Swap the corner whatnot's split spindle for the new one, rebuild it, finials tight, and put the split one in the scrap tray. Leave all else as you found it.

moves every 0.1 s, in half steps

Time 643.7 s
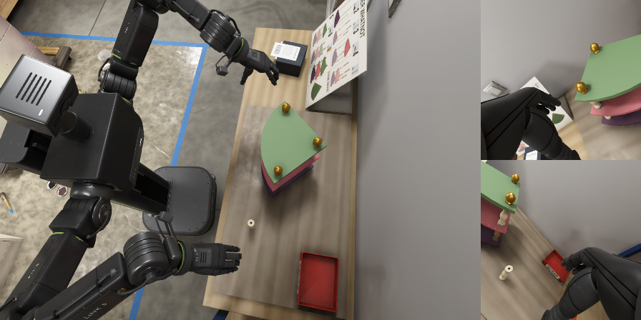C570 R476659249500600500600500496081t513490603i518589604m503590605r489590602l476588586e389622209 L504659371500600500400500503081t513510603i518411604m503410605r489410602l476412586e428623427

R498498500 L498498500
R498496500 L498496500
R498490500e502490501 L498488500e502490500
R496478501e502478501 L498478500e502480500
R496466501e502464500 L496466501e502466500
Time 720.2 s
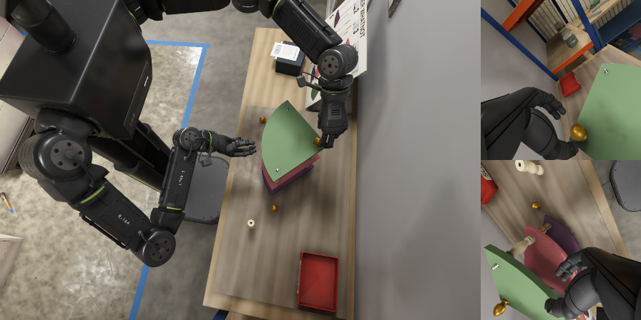C570 R497678325599498514502600500035t513515604i520563605m506563605r492534556l482533550e431666253 L547662326500600500494500600042t512488604i520433605m506433605r491466555l482467550e498607403

hold
hold
R516500504502500499500t500502500i500498500m500498500 L497512497
R533500507t500503500m500499500 L496528495502502499500
R548500509t501510499i500495499m499496499r500500498l500500498 L496538495
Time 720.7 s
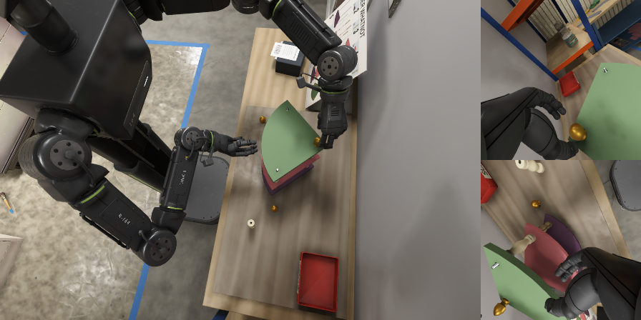C570 R499678326599498514502600500033t513517604i520562605m506562605r492534556l482533550e432666254 L547663326500600500494500600042t512488604i520433605m506433605r491466555l482467550e498608403

R552500508t500504500i500496500m500496500r500500499l501500500 L498538499t500497500i500503500m500502500
R548500507t500503500i500495500m500496500 L496536501t500495500i500505500m500505500
R539498506t499502501m500496501r500500501l500500501 L496530501i500505500
R524498506i500496500m500496500 L496520501t500496500i500504500m500505500
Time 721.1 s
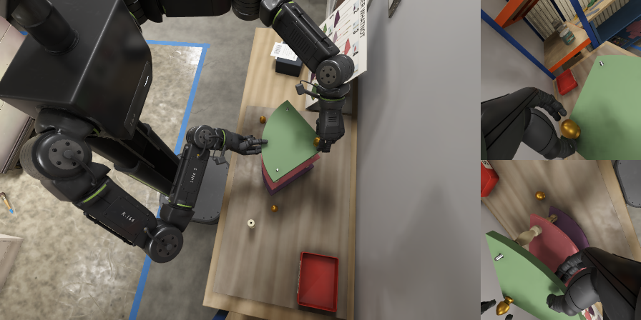C570 R508678327599498514502600501023t513522604i520557605m505558605r492534555l482533550e437665256 L547670325500600501495499600035t513484604i520437605m506437605r491466555l482467550e498611402

Rt500503500i500497500m500496500 Lm500501500
R502498501t501505498i500497499m500497499l500500499 Lt501491499i500505499m500504499r500500499l500500499
Rt500503500i500498500m500498500l501500500 Lt500497500i500504500m500504500r501500500l500501500
Rt500504500i500496500m500496500 Lt500497500i500505500
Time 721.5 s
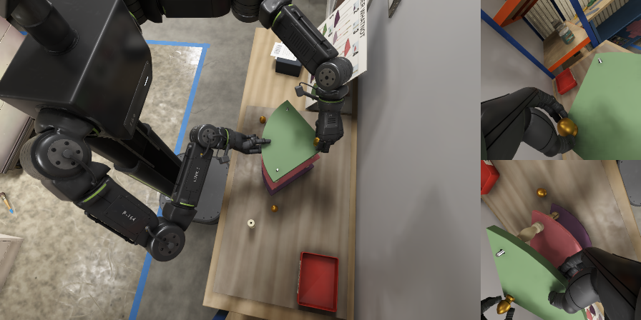C570 R509678327599498514502600501015t513526604i520554605m505554605r492534556l482533550e438664257 L547671325500600500495500600027t513479604i520441605m506440605r491466555l482467549e498612401

Rt500502501 Lt500503501i500504501m500504501r500500501l500500501
Rt500504500i500496500m500496500 Li500505500m500504500
Rt500501500i500496500m500495500 Lt500502500i500500499m500505500
Rt500499500i500499500m500497500 Li500499499m500505500
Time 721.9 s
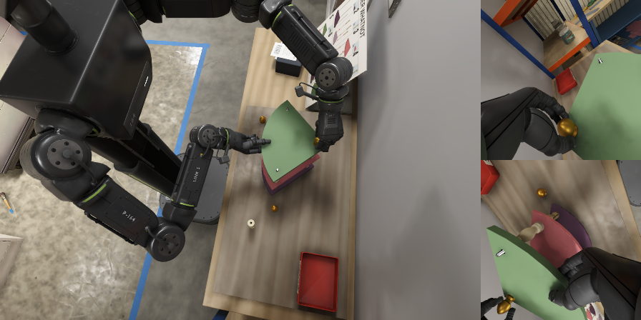C570 R509678327599498514502600501010t513528605i520550605m505551605r492534556l483533550e438664257 L547671325500600500495500600024t513481605i520445606m506445605r492466556l482467550e498612401

Rt501508498i499497499m500497499r500500499l500500499 Lt500493499i500505499m500502499
Rt502517494i499494497m499495496r500500497l500500498 Lt501485497i499509499m499505498r500500498l500500498
Rt502523491i498491496m499492495 Lt502479494i499513497m499508496l501500498
Rt502521491l501500498 Lt501486496i499509497m499506497r500500497
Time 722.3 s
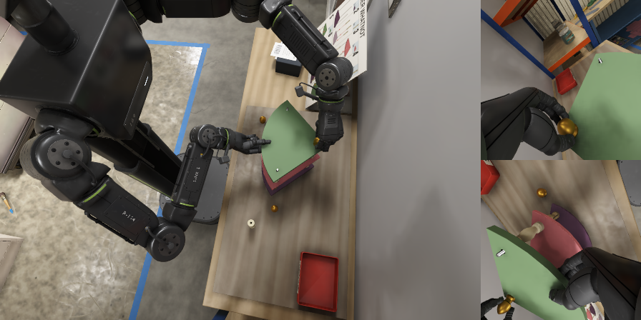C570 R509678327599498514502600501008t513529604i520549605m505550605r492534554l482533549e438664257 L547671325500600501495499600020t513478604i520446606m505446605r492466555l482467549e498612401

Rt502520492i498491497m500491496r500500498l501500498 Lm500506497l501500498
Rr500500498 Li498509497r500500498
Rr500500498l500500498 Lr500500498l500500498
Rr500500498l500500498
Lm500505498r500500498l500500498
Rr500500498l500500498
Lr500500498l500499498
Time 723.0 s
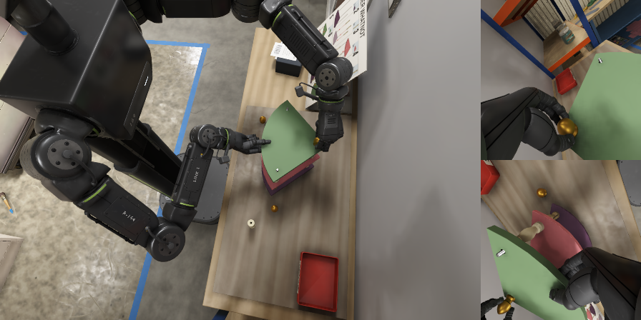C570 R509678327599498514502600501007t513530604i519549605m506549605r492533550l483533545e438664257 L547671325500600501495499600019t513478604i520446605m505446605r492467551l482467545e498612401

L496498501499492498500
Rr500501499l500501499 L496498501499480498500r500499498l500499498
L496498501500466500500
L497498503500456500500
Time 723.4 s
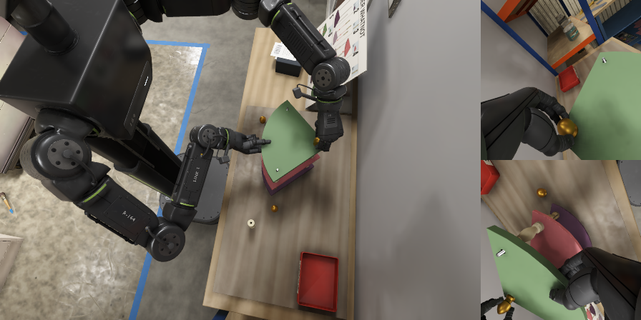C570 R509678327599498514502600501007t513530604i519549605m506549605r492534549l482533544e438664257 L547671325500600500489500599019t512478604i520446605m505446605r492466549l482466544e498611403

L497498503500450500500e501458512
Rr499501499l500501499 L499498502500446500500t504487496r500499499l500499499
L499498502498442501500
L498498501498438501500
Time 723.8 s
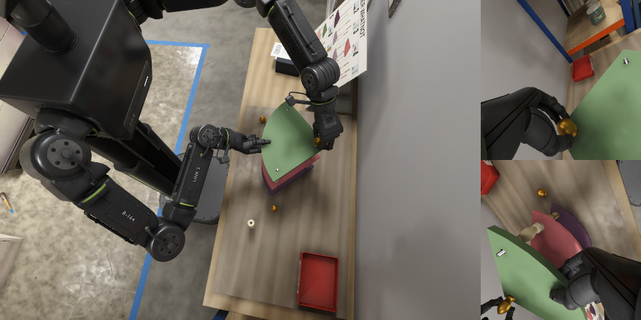C570 R509678327599498514502600501007t513530604i519549605m506549605r492535548l482535543e438664257 L547671325500600501459499591019t512478604i521446605m505446605r492465548l482465543e498603405

L496498501499434498500e496438478
L496498501500430500500e498460478
Rr500501499 L496498501500440500500
L498498501498458501500t503486496i498510497r499499499
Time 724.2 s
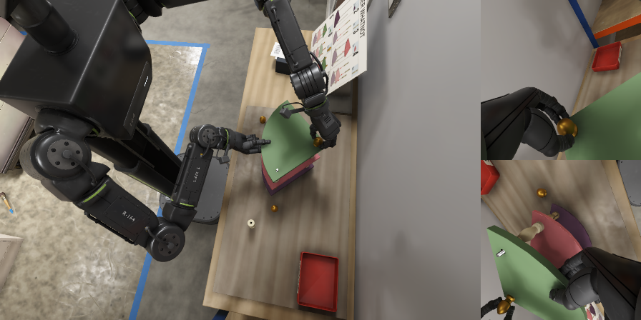C570 R509678327599498514502600501007t513530604i519549605m506549605r491535547l482535543e438664257 L547671325500600501429499571019t512478604i521446605m505446605r492465547l482465542e498595402

Lt503484496i498511497m500506498
Lt503486497i498510497m500505499
hold
hold
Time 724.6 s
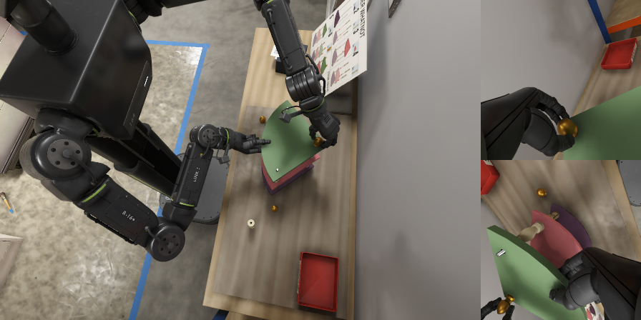C570 R509678327599498514502600501007t513530604i519549605m506549605r491536547l482535542e438664257 L547671325500600500423500564019t512478604i520446605m505446605r491464547l482465542e498595401

L498500501502458499500t503487496i498509497m500504498
L498500501502416499500t503488497
L500498500499380498500t503490498i498508498m500503499e503520443
L500498500499368498500t503489497
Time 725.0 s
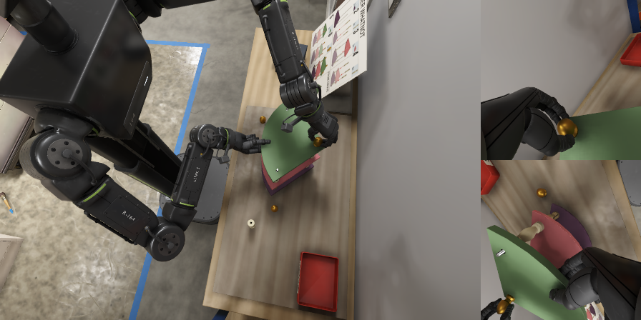C570 R509678327599498514502600501007t513530604i519549605m506549605r491536547l482535542e438664257 L547671325499600501406499535020t512479604i520446605m506447605r491464547l482465542e498595397

L500498500499364498500t503487497e496530405
L498498501499370498500i499508497
L496498499501404498500
L496498499501452498500t503489497i499505498m500501499
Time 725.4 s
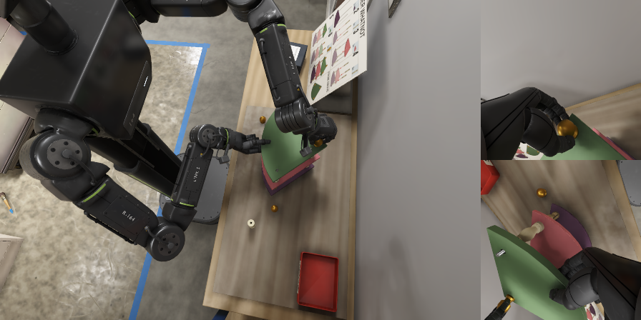C570 R509678327599498514502600501007t513530604i519549605m506549605r491536547l482535542e438664257 L547671325500600500406500466020t512480604i520447605m506447605r491464547l482465542e497599383

L494498500502520499500t501496500i499502500m500501500e501492510
L494498500500578500500t501501500i499500500m500500499
L494498502500618500500t501502500i500499500m500499500e511494597
L492500502500634500500t500503500i500499500m500498500
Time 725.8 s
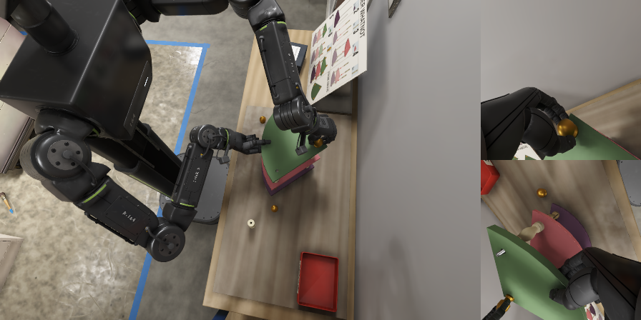C570 R509678327599498514502600501007t513530604i519549605m506549605r491536547l482535542e438664257 L547671325500600500400500491023t513481605i519445606m506446605r491464547l482465542e498598389

L492498502500640500500t500503500i500498500m500498500
L492498502501640502500t500506500i500494500m500493500r500501501l500500501
L496498501498634501500t500506500i500490499m500489500l501502502
L498496501496626499500t500503500i500490499m500489500r500500504l500501503
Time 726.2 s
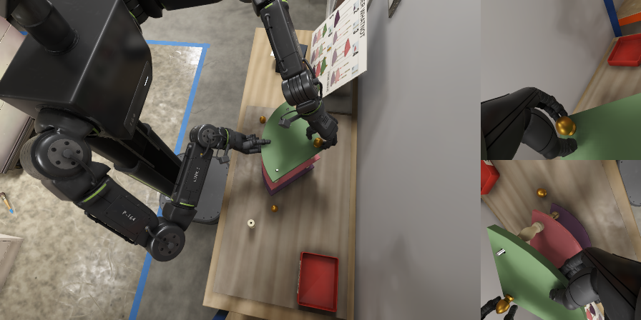C570 R509678327599498514502600501007t513530604i519549605m506549605r491536547l482535542e438664257 L546671325499600502416498555032t513484604i520440606m505441605r491465547l481465543e498599403

L502496501496620499500t500497500i500499499m500499500r500501504l501503504
L502496501496622499500i500504500m500504500l500501505
L500498500496610499500t500493500i500504500m500505500r500501506l501501505
L496498499494578500500i500504500m500505500
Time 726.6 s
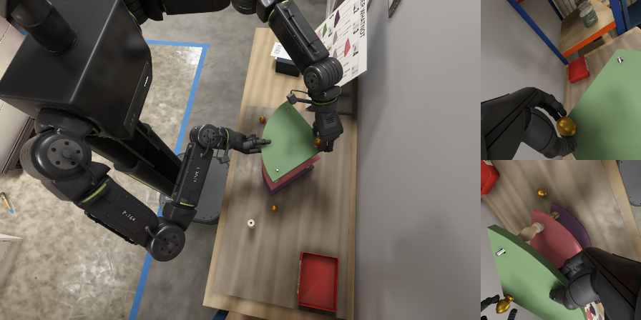C570 R509678327599498514502600501007t513530604i519549605m506549605r491536547l482535542e438664257 L547671325500600503468498595034t513483604i520437605m505437605r491466551l482467548e498611404

L496498499496542499500t500496500i500504500m500505500
Lt500496500m500505500
Lt500496500i500504500m500505500
Lt500496500i500504500m500505500
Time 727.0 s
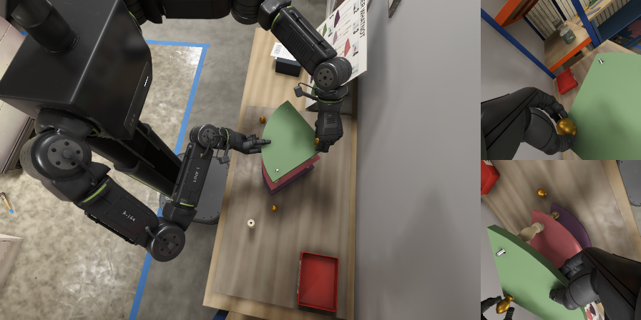C570 R509678327599498514502600501007t513530604i519549605m506549605r491536547l482535542e438664257 L547671325500600500494500600023t513478605i520442605m506443606r491466556l482467550e498614402

Lt500501500i500504500m500500499
Lt500499499i500499500m500502499
L497500503500496500500t500494499i500501500m500504499r500500499l500500499
L498498501502462499500t501489497i500503499m500506498r500500497l500500498e500472515
L498498499502422499500t501491498m500505499l501500498e503432520
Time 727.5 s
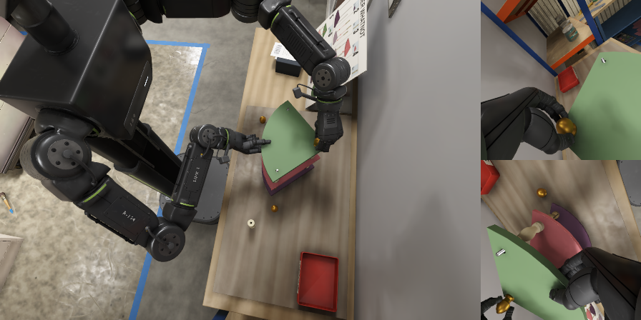C570 R509678327599498514502600501007t513530604i519549605m506549605r491536547l482535542e438664257 L547671325500600501490499599021t513477604i520443605m506443605r491466555l482467549e498614403

L497498497500394500500m499506498l501500498
L498498499498386499500t501490497i499504499r500500498l501500498e501408489
L498498499496382501500t501489497m499506498r500500498e500440477
L499498498496374499500t501488497i499504499r500500498l500500498
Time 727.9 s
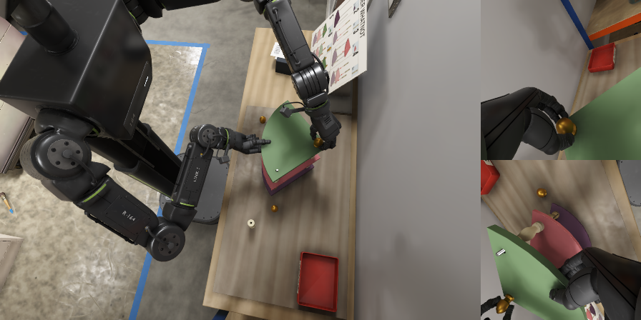C570 R509678327599498514502600501007t513530604i519549605m506549605r491536547l482535542e438665257 L546671325499600502430498571020t513476604i520444605m505444605r491466552l483467547e498600403

L501498498497366497500r500500498l500500498
L504496499499360496500r500500498e499494423
L504496499499358496500r500500498l500499498
L502496499499356496500e491506386
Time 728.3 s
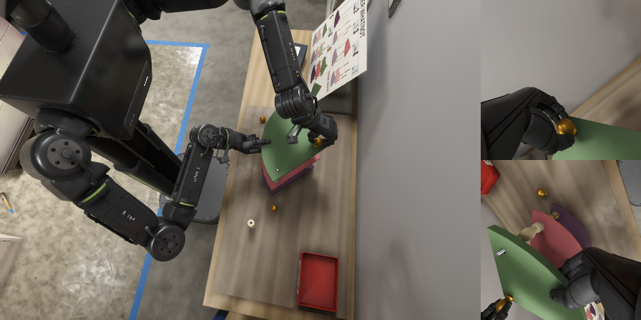C570 R509678327599498514502600501007t513530604i519549605m506549605r491536547l482535542e438665257 L547671325499600500401499514020t512477604i520445605m505445605r492466550l482467545e498598394

L500498500501372496500
L498498501501412498500r500499498l500499499
L496498501502468499500t502492498i500501500m500503499r500499499
L495498504500538500500t501499500i500501500m500501500r500500501l500501500
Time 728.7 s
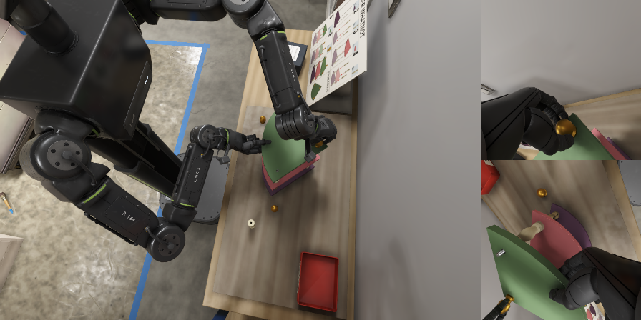C570 R509678327599498514502600501007t513530604i519549605m506549605r491536547l482535542e438664257 L547671324501600500408501461020t511478604i520445605m505445605r492466548l482466544e497599381

L493498506501590502500t501501500i500499500m500499500r500501501l500501501
L493500506501624502500t501502500i500498500
L493500506501638502500t499502500i500497500m500498500
L493498504499642502500t499502500i500497500m500497500
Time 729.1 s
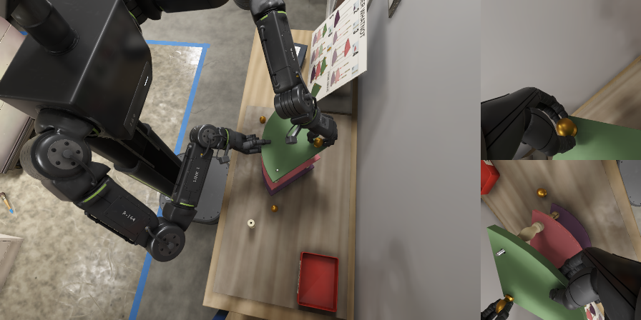C570 R509678327599498514502600501007t513530604i519549605m506549605r491536547l482535542e438664257 L547671325500600501401500515024t512480605i520443605m505444605r492466549l482467544e498598394

L495498504499640502500t500507500i500492500m500492500r500500502l501500501
L496496501498632501500i500492500l501501502
L500496500496622499500t501500500i500498500m500499500r500499504l501501502
L502494499496620499500i500502501m501501500r500500504l500500504
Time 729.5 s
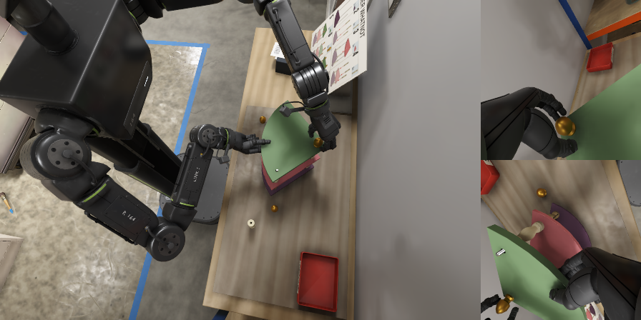C570 R509678327599498514502600501007t513530604i519549605m506549605r491536547l482535542e438665257 L546671325499600503443497582035t512485605i520436605m505438605r492466552l482468546e498601404

L502496499496622499500i500500501m501501500r500500504l500500504
L498498501494602500500t500493500i500504500m500505500
L496498499494566500500i500506500m500505500
Lm500505500
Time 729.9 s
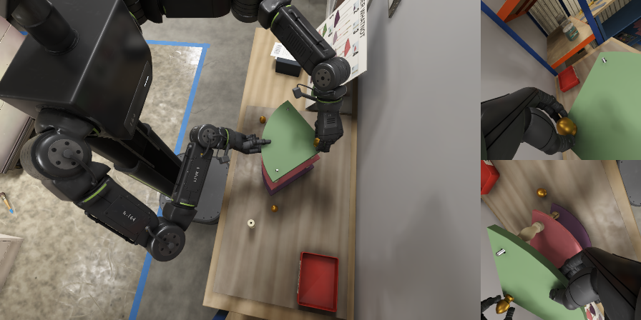C570 R509678327599498514502600501007t513530604i519549605m506549605r491536547l482535542e438665257 L547671325500600500491500600024t513478605i520441606m505442605r492466555l482468550e498614403

Lt500495500i500506500m500505500
L496498501500504500500t500500499i500506500m500501500
Lt500499499i500503499
Lt500494499i500503499m500503499
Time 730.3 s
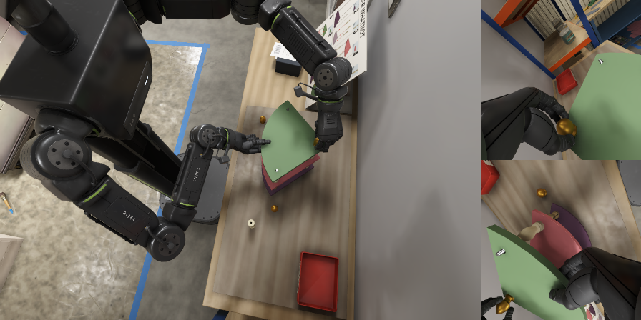C570 R509678327599498514502600501007t513530604i519549605m506549605r491536547l482535542e438665257 L546671325500600500494500600022t512478604i520444606m505443606r492466555l482468550e498614402

Rt501519492i500491497m499490495 Lt501489498i499504499m500505498r500500498l500499498
L499498502500486500500t501490498i499504499l501500498
L500498500502450499500i499505499m500505498r500500497e502464516
Ri499493497 L499498498502412499500i499506498m500506498l501500498
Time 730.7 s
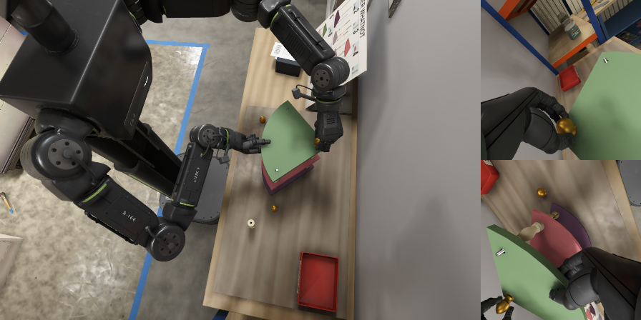C570 R509678327599498514502600501007t513530604i521549605m506549605r491536547l482535542e438665257 L547671325500600501481499598020t513477605i520444606m505444605r492466553l483467548e498613403

L499498496499390498500r500500498
L498498499498384499500t501489497r500500498l500500498e500426494
L498498499496380499500t501487496r500500498l500500498
L499498498496372499500t501486496i499506499r500500498
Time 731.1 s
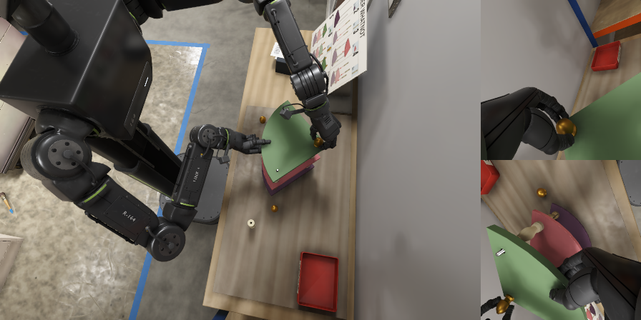C570 R509678327599498514502600501007t513530604i521549605m506549605r491536547l482535542e438665257 L547671325499600502426498568020t512477604i520445605m506444605r492467551l482467546e498601404

L501498498497364497500m499506498r500500498l500499498
L503498497497358497500t503487497r500499498e499500417
L504498499499356496500e495504400
L502498499499356498500e489504379
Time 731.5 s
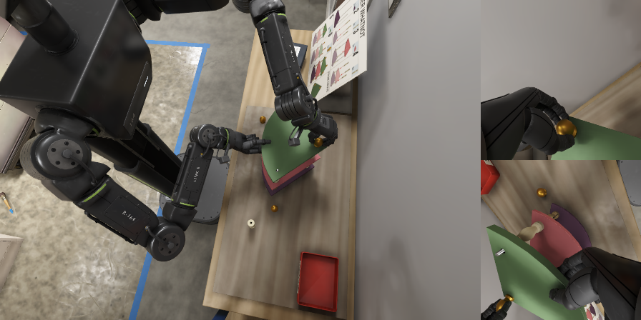C570 R509678327599498514502600501007t513530604i521549605m506549605r491536547l482535542e438665257 L547671325499600500400499498020t512478605i520447605m505446605r492466549l482466544e498599393

L498498501501384498500
L496498501501426498500i499503499m500503499r500499499l500500499
L496498501502492499500t501493499i500502500m500502500e496494487
L495498504500556500500t501500500i501500500m500501500r500501500l500500501
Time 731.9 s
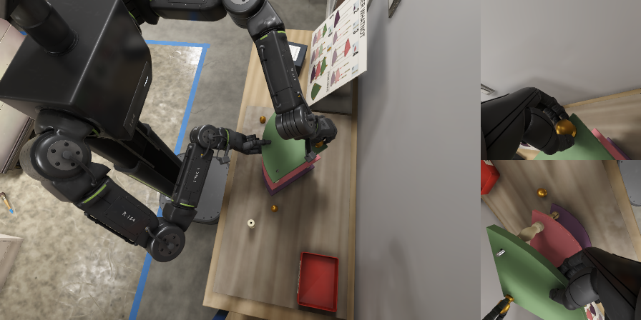C570 R510678327599498514502600501007t513530604i521549605m506549605r491536547l482535542e438664257 L547671324501600500407501464021t511478605i520446606m505445606r492465548l482466543e497599381

Rt502519492 L493498506501604502500t500502500i500499500m500500499r500501501l500500501e513498590
L491500507501630502500t500502500i500498500m500498500e511504611
L491500507501640502500t499502500i499497500m500497500e505506607
L493498504500642500500t500503500i500497500m500496500
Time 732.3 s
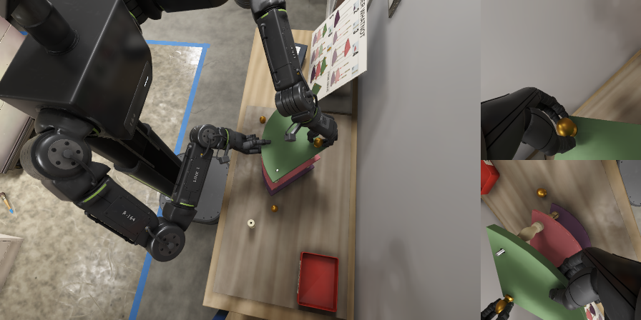C570 R509678327599498514502600501007t513530604i521549605m506549605r491536547l482535542e438665257 L547671325500600501402499521025t512481605i520444606m505444605r492466549l482466544e498598395

L494498502498636501500t500507500i500490500m500492500r500500502l500500501
L498496501498628499500t501505499i500490499
L500496500496622499500t501499499i500497499m501499500r500499504l500500501
L502494499496622499500i500502500r500500503l501502503
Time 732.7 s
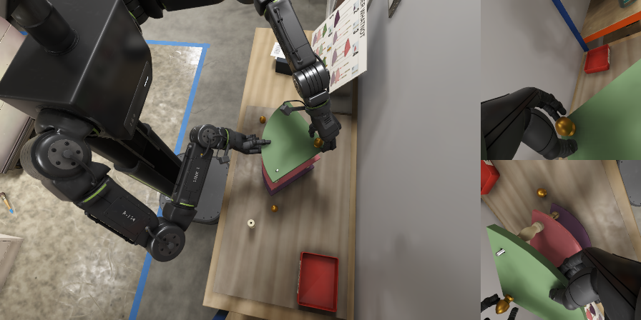C570 R509678327599498514502600501007t513530604i521549605m506549605r491536547l482535542e438665257 L546671325500600503448498585036t513485604i520435605m505438605r492466552l482466545e498602405

L500496500496620501500t500495500i500503500r499500505l501501505
L498496501494592502500t500495500i500504500m500505500
L496498499i500505500m500505500
L496498499496524499500t500496500i500505500m500505500
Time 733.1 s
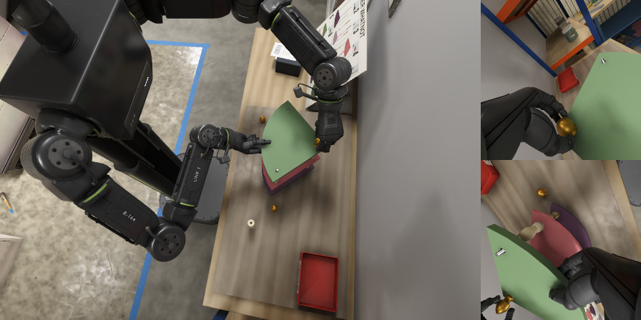C570 R509678327599498514502600501007t513530604i521549605m506549605r491536547l482535542e438665257 L547671325500600500492500600026t513479604i520440605m505443605r491466556l482467550e498614402

Lt500497500i500505500
Lt500497500i500505500m500499500
Lt500501500i500505500
Lt500499500i500501500m500502500
Lt500494499i499502499m500504499r500500499l500500499
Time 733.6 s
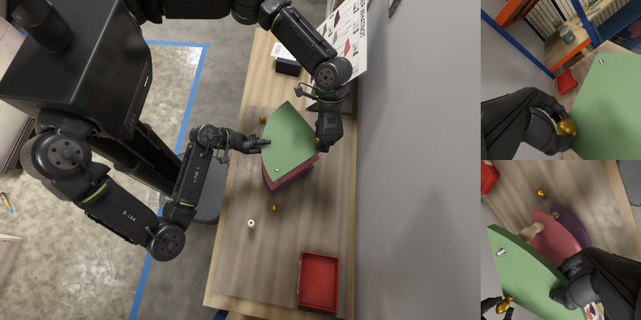C570 R509678327599498514502600501007t513530604i521549605m506549605r491536547l482535542e438665257 L547671325500600500494500600023t513479605i520444606m505442605r491466556l482467550e498614402

L496500501502478499500t500492499m500505499r500500497l500500498
L498500501502438499500t500494499m500503499e503456520
L498498499502402499500t501493498i500503499m500504499l501500498
L498498499498386501500t502492498i500504499r500500498l501500498
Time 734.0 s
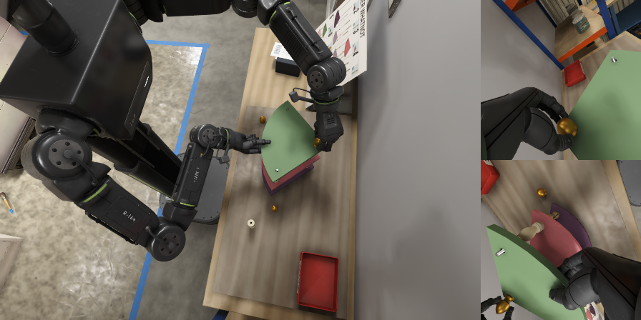C570 R509678327599498514502600501007t513530604i521549605m506549605r491536547l482535542e438665257 L547671325500600502469498595021t512478604i520444605m506445605r491466553l482467548e498609404

L498498499496384499500t502490497m500504498r500500498e501430487
L497498497496378499500t502489497i499505499m499505498r500500498l500500498
L499498496498370499500t502489497r500500498l500500498
Ri498492497 L501498498497362497500r500500498
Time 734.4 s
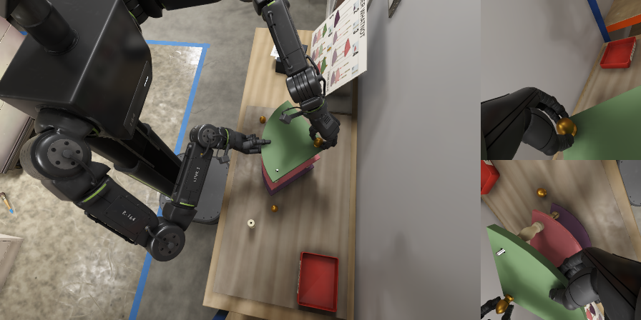C570 R509678328599498514502600501007t513530604i521549605m506549605r491536547l482535542e438664257 L547671325499600501417498556020t512477604i520444605m505445605r491466551l482467546e498599401

L501496498499358496500t503489497r500500498l500499498e499502409
L502498499499356496500r500499498e494506391
L500498500501360498500e487506379
L498496499501394498500
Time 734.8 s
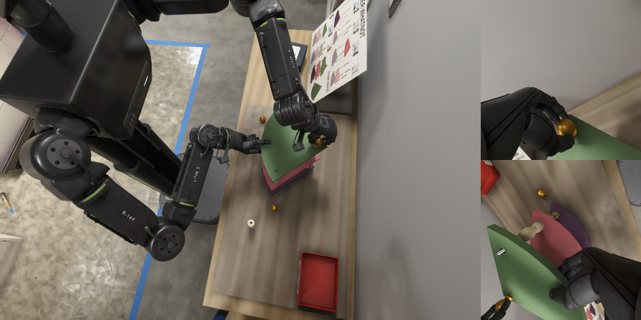C570 R509678327599498514502600501007t513530604i521549605m506549605r491536547l482535542e438665257 L547671325500600500401500483020t512479604i520446605m505446605r491466549l482466544e498599387

L496496499501442498500t503490498i500502499m500502499r500499499l500499499
L496498501500512500500t501496500i500501500m500501500r500500499l500499500e499488504
L495500504501572502500t500501500i500499500m500500499r500501500l500500501e509490560
L493500504501614502500t500502500i500499500m500499500r500501501l500501501
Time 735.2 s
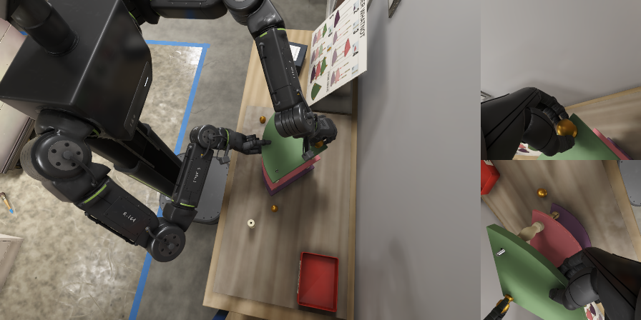C570 R509678327599498514502600501007t513530604i521549605m506549605r491536547l482535542e438665257 L547671324501600500404501473022t512479605i520445605m505446605r492465548l482465544e497598384

L493500504501634502500t500502500i500498500m500498500
L493498504500640500500t500502500i500498500m500497500
L493498504498642501500t500505500i500494500m500494500r500500501
L495496504498634501500t500505500i500491500m500492500r500500503l500500502
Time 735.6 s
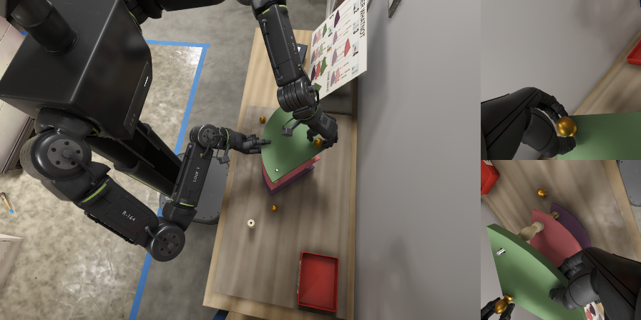C570 R509678327599498514502600501007t513530604i521549605m506549605r491536547l482535542e438664257 L546671325499600502411499545028t512482604i520441605m505442605r492466549l482466544e498598400

L498496501498626499500t501504500i500491500l500500503
L500496500498620499500t501498500i500499500m501500500r500500503
L502496499496622499500t501497500i500504500r500500504l500500502
L500496500496612501500t500494500i500505500m501504500l501501503
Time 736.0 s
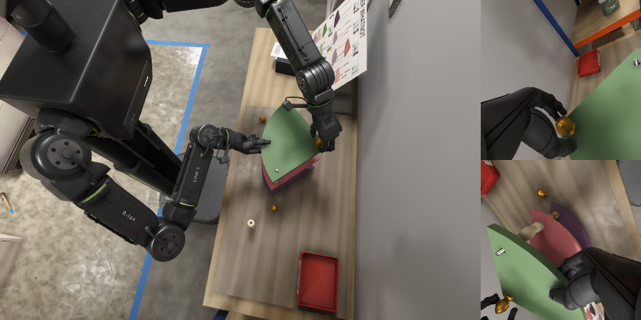C570 R509678327599498514502600501007t513530604i521549605m506549605r491536547l482535542e438664257 L547671325500600503459498591034t512483604i520436605m505438605r492466553l481467547e498606405

L498498501494582502500t500495500i500505500m500504500
L496498499t500495500i500505500m500504501
Rt503519492i498491497 Lt500496500i500505500m500504500
Lt500496500i500505500m500499500
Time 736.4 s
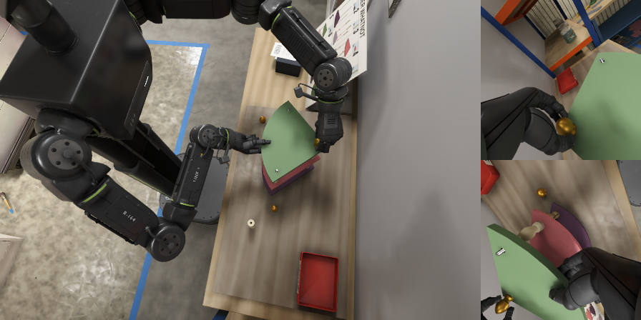C570 R509678327599498514502600501007t513530604i521549605m506549605r491536547l482535542e438664257 L547671325500600500493500600024t513479604i520442605m505442605r492466555l482468550e498614402

Lt500496500i500505500
Lt500499500i500501500m500502500
Lt501494498i499503499m500505499r500500499l500499499
L496498501500498500500t501495498r500500497l501500498
L498498501502468499500t501494498e501480512
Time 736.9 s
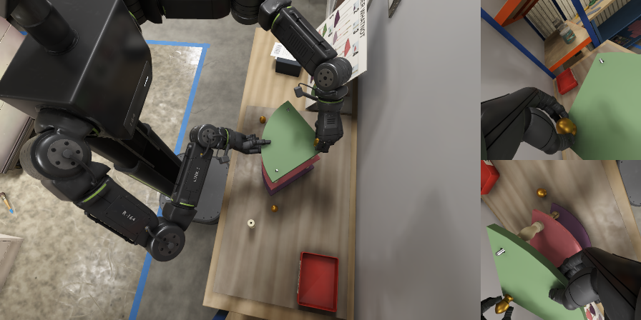C570 R509678327599498514502600501007t514530604i521549605m506549605r491536547l482535542e438664257 L547671325500600500493500600021t513477604i520444605m506443605r492466554l482467549e498614402

L498498499502426499500t501493498i499503499l500500498e503440520
L498498499499396498500t501492498i500504499r500500498l500500498
L498498499498386499500t501491498m499504499r500500498
L498498499496384499500t501490498r500500498l501499498e500430477
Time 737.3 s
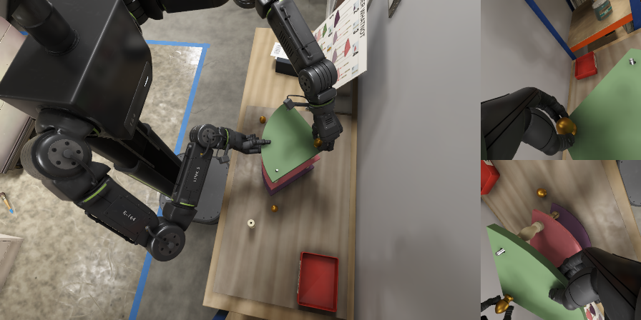C570 R509678327599498514502600500007t514530604i521549605m506549605r491536547l482535542e438665257 L547671325501600502457498590021t513477604i520444605m506444605r492466552l482467547e498603404

L499498496496376501500t501489497i499505499m500504499r500500498
L501498496498366499500r500500498l500499498
L501496498497360497500t502489497i499506498m500505498r500500498l500500498
L502496499499356496500r500499498l500500498e497506407
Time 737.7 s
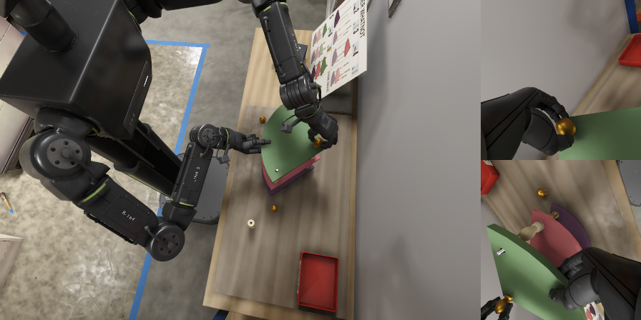C570 R509678327599498514502600500007t514530604i521549605m506549605r491536547l482535542e438664257 L547671324499600501406498535020t512477604i520445605m505444605r492466549l482466544e498597397

L502496499499356496500e491508388
L500496500501368498500
L498496499501408498500i499503499m500503499r500499499l500499500
L496498499502462499500t502491499i499502500m500502500
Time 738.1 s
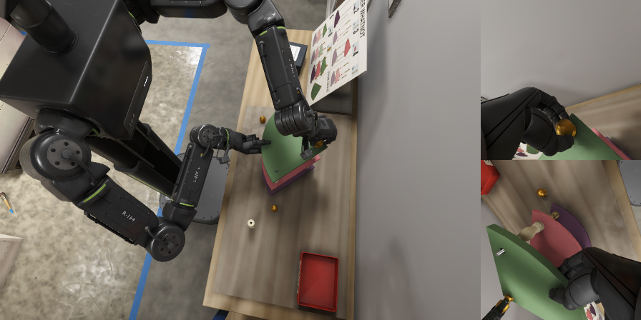C570 R509678327599498514502600501007t514530604i521549605m506549605r491536547l482535542e438664257 L547671324500600500406500465020t511478604i520446604m505445604r492465548l482466543e497599382

L494498502502532499500t501498500i500501500m500501500r500501500l500500501e502490522
L493498506501586502500t501501500i500499500m500500499r500501501l500501500
L493498506501622502500t501502500m500499500e512496603
L493498506501636502500t500502500i500498500m500498500
